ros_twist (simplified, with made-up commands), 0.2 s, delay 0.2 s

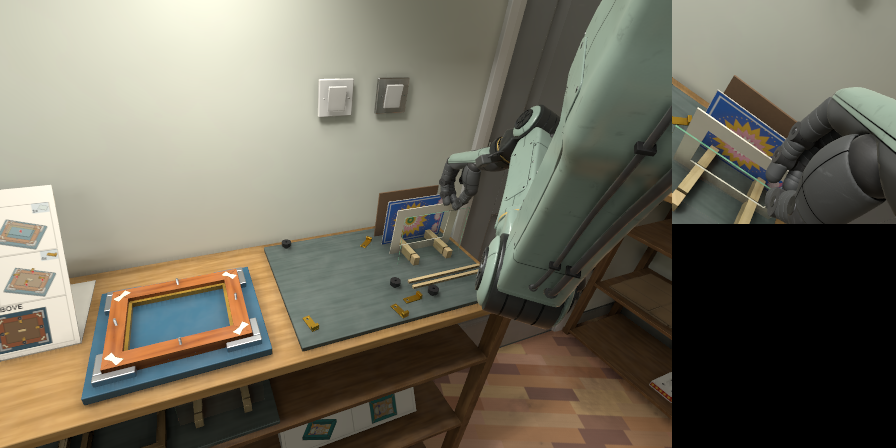R 509 -415 184, 10 -1 -100, 98 -17 10, 3, tips 20 46 147, 30 68 149, 8 68 148, -13 49 77. Base. Camera 6 258 588, 71 -48 -52, -53 -85 5

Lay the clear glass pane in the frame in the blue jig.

twist: {linear: {x: 0.017, y: 0.002, z: -0.069}, angular: {x: -0.02, y: 0.02, z: 0.00}}
gripper: {position: 0.012}
thumb: {thumb_x: 0.000, thumb_y: 0.000, thumb_z: 0.000}
index: {index_x: 0.000, index_y: 0.000, index_z: 0.000}
middle: {middle_x: 0.000, middle_y: 0.000, middle_z: 0.000}
ring: {ring_x: 0.000, ring_y: 0.000, ring_z: 0.000}
cmd_vel: {linear: {x: 0.000, y: 0.000}, angular: {z: 0.00}}
